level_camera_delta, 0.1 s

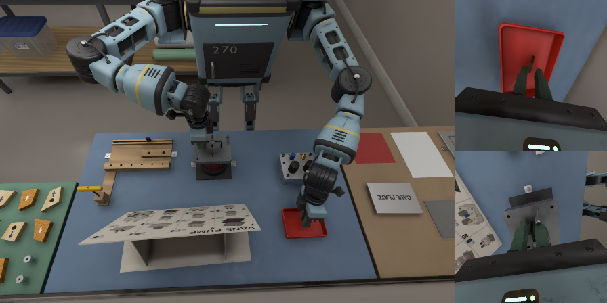R -80 667 439, 0 100 -1, -4 1 100, 15. L 281 786 203, 0 94 -34, -3 -34 -94, 15. Base. Camera 1643, 2 85 52, 100 -2 0

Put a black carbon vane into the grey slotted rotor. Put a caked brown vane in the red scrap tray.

R500501500500500500502 L500500500500500500501 B500500500
